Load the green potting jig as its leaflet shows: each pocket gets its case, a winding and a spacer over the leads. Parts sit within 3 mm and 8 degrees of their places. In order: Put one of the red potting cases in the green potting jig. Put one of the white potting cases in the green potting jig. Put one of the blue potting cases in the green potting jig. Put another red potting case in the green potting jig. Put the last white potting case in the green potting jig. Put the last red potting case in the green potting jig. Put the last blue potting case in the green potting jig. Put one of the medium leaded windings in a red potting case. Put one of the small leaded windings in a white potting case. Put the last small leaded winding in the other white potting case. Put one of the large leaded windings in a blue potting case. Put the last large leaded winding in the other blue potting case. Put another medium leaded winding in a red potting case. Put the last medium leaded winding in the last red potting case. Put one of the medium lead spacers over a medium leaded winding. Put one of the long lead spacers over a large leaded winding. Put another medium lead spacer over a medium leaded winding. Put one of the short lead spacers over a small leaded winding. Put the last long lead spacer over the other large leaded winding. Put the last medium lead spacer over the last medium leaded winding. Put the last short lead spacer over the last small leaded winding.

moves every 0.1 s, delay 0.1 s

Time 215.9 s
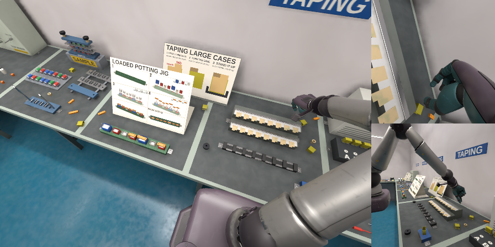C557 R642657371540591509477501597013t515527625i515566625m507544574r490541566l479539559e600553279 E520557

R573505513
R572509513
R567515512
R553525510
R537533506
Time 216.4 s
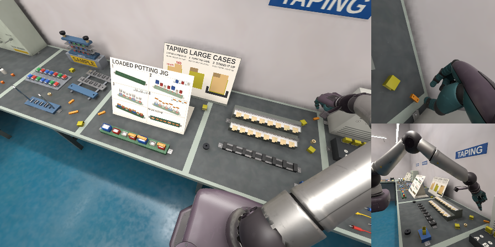C557 R673664377539592509477501597013t515527625i515566625m507544574r490541566l479539559e612573287 E520557

R520534503
R509528501
R503517500
hold
hold
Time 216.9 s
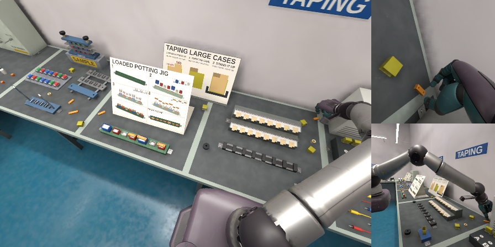C557 R679675377540591509477501597013t515527625i515566625m507544574r490541566l479539559e616584289 E520557

hold
hold
hold
R498498500
R497498500
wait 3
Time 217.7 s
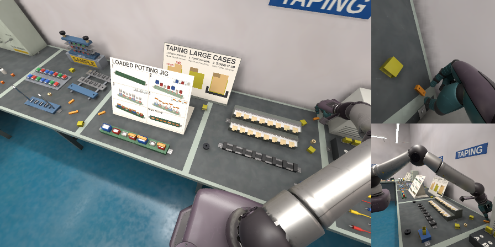C557 R679675378540591509477501597013t515527625i515566625m507544574r490541566l479539559e616583289 E520557

R499507500
R498514500t500506500i500496500
R498519500
R499516500t500506500i500496500
R499511499t500506500i500496500
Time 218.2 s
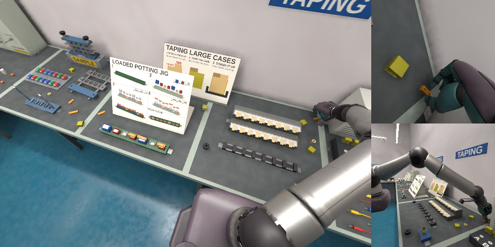C557 R678681378540591509477501597006t515533625i515563625m507544574r490541566l479539559e617587290 E520557

Rt500505500i500496500
Rt501506499i501496500
Rt500503500i500498500
Rt501503499i501497499m500499499r500500499l500500499
Rm500499498r500500498l500500498
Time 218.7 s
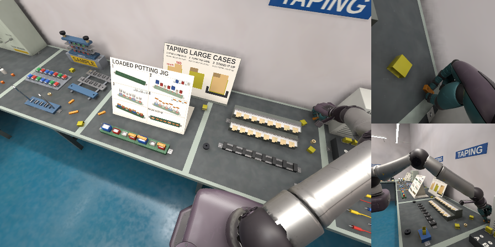C557 R679681378540591509477500597001t515537625i515561626m507544573r490541565l478539559e618588290 E520557

hold
R499500498m500500498r500500498
R499490498
R498477498
R494458499
R485446497500501500500
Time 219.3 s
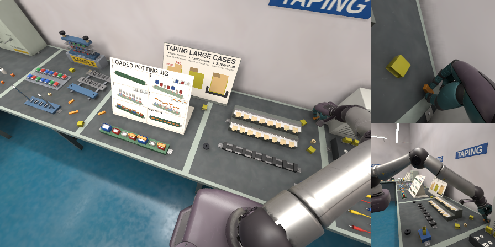C557 R678676378540591509477500597000t515537625i516561626m507544571r490541563l478539557e616583289 E520557

R466450494500503500500
R447462490500505500500
R432480487499505500500
R426491486499505500500
R425498485499506500500
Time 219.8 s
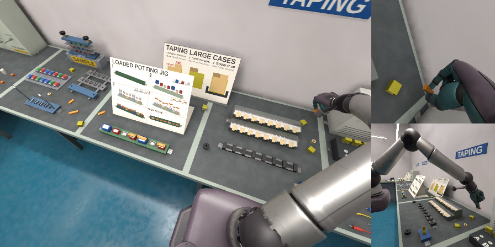C557 R659660375541591507482501598000t515537625i516561626m507544571r490541563l478539557e603559284 E520557

R424499486500506500500
R425499485499506500500
R425500485499505501500
R425500485499505501500
R425500485500505500500e449477507
